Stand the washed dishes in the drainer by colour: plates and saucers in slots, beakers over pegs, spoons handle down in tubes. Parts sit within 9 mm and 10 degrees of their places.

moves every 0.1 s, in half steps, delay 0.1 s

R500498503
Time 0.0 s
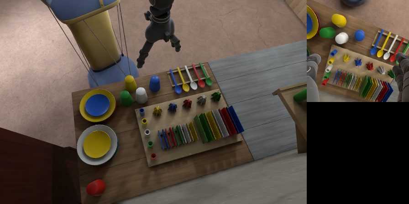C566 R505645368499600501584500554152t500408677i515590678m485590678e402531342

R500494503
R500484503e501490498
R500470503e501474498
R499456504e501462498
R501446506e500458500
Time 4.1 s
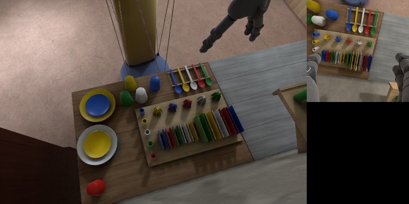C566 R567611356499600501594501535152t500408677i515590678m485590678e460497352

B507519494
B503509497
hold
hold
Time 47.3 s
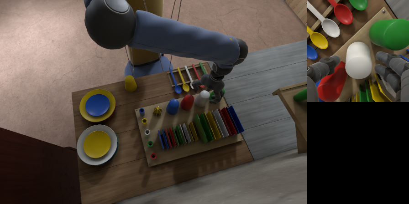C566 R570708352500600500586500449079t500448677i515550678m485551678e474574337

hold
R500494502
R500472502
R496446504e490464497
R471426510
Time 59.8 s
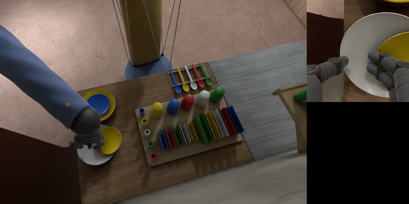C566 R423706284468594491591534525038t500469676i515530679m485530679e379565347

R608480531502500498500m500499500
R616484532502500496500
R610486529
R598488529502500496500
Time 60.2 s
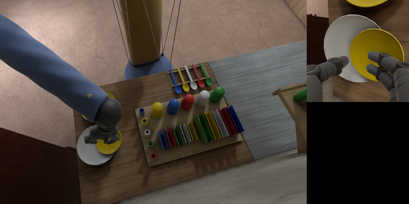C566 R446703290470595491591532525038t500469676i515530679m485530678e392565342

R577488525
R551492517500500496500
R525494510500500498500
hold
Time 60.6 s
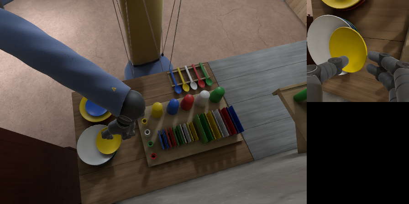C566 R460701294472596492592530526038t500469676i515530679m485529678e398566340

hold
hold
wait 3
R500496502
hold
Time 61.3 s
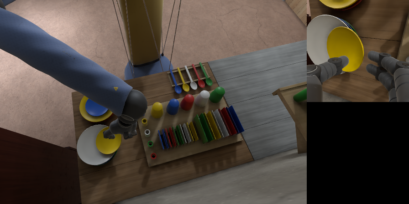C566 R460701294472596492592529526038t500469676i515530679m485529678e398566339

hold
hold
R498516504t500504501i500494500m500494500e514492495
R494538506e516502495
R492544503t500504500i500494499m500494499
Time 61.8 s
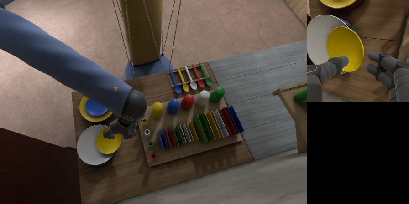C566 R460704295472596492592530526034t500471677i515527679m485527678e400565339

R492540501t500506500i500494500m500494500
R494522502t500506500i500494500m500495500
Rt500505500i500495500m500495500
Rt500506500i500494500m500495500
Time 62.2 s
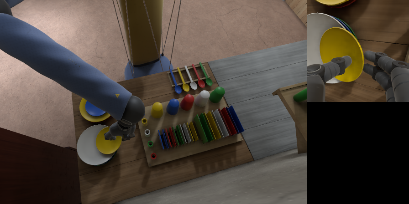C566 R458711294472596492592530526020t500477677i515520678m485520678e400568339

Rt500506500i500494500m500495500
Rt500505500i500494500m500495500
Rt500506500i500494500m500494500
Rt500505500i500494500m500495500
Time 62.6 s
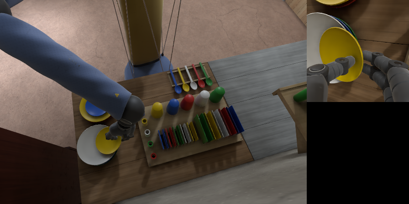C566 R458711294472596492592529526008t500484677i515514678m485515678e400568339

Rt500505500i500494500m500494500
Rt500503499i500497499m500497499
Rt500508496i500494496m500494497
Rt500513493i500490494m500491495
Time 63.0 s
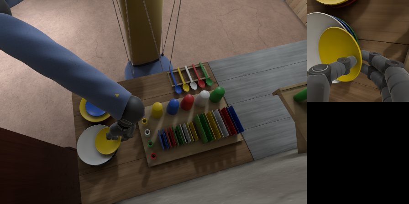C566 R458711294472596492592530526003t500486678i515511679m485512679e400568339

Rt500514493i500489495m500490495
hold
Rm500490496
R500494502500500498500
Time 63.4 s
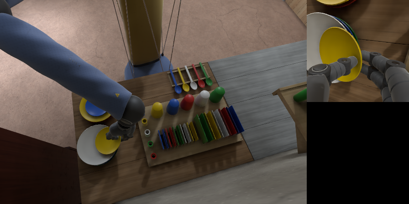C566 R458711294471595492592530526001t500488676i515511678m485511678e400568339

R494476500503500492500i500489495
R488456499503500484500
R484440499505500480500
R494434504505500478500
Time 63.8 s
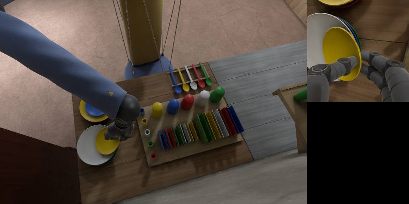C566 R456705294478597493594523526000t500488676i515509677m485510677e390564342

R529428514502500476500e440474526
R566426528500498472500i500492498e456478521
R594428540500496466500e454484523
R605434545499496460500
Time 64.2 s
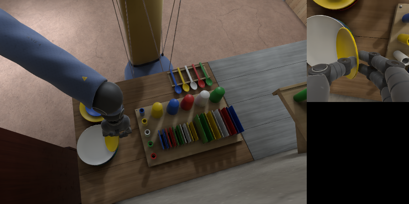C566 R465691298496600494596505528000t500488676i515508677m485509677e379559348

R609440547499494454500
R609446547499494450500
R611450545499494450500e446528528
R615454546499494450500e458528523
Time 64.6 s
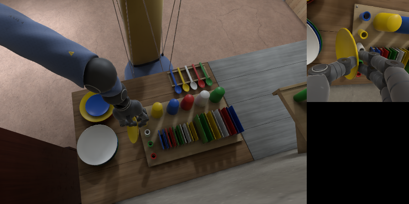C566 R488679307528596494592475531000t500488676i515508677m485509677e368562353

R619456546499494454500
R619462546499496460500
R623462544500498470500e521530487
R625466542499498480500e548516471
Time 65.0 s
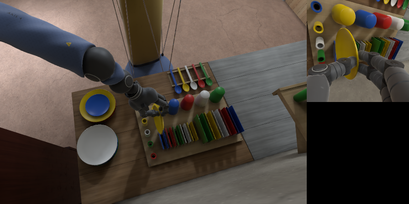C566 R513670316554584495580450535000t500488676i515508677m485509677e368568353

R626472539e571514461
R618482534500500494500e579510459
R591498520t500513494i500493497m500494498
R558512506
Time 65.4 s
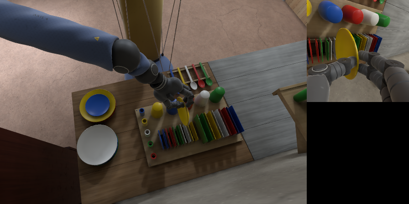C566 R539666323560580495576445535000t500488676i515508677m485509677e384569345

R528506500
hold
hold
R500498504
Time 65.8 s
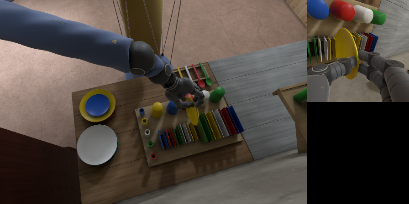C566 R544668323560580495576445535000t500488676i515508677m485509677e387570344

hold
hold
R502498502
R502500502
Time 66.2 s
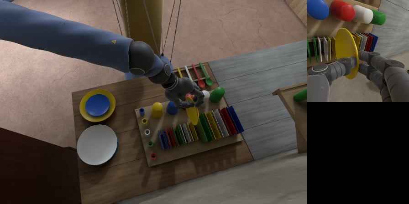C566 R544668323560580495576445535000t500488676i515508677m485509677e387570344

hold
R502498504
hold
hold
R507512492t500512495i500495498m500494498
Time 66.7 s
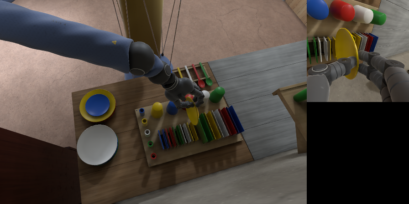C566 R544668323560580495576445535000t500488676i515508677m485509677e387571344

R513526481t500511495m500495498
R518540471502502500500t500510496i500496499m500496499
R520544467502502498500
R518542469502502498500e522526493
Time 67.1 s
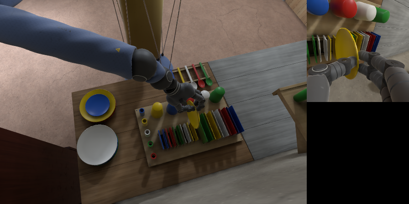C566 R547675318560580496576444534000t500488676i515508677m485509677e392575342

R514534475i500496498e522520493
R509532483500502500500t500509496e518520495
R505530486m500496498e510522499
R501526488e504516500
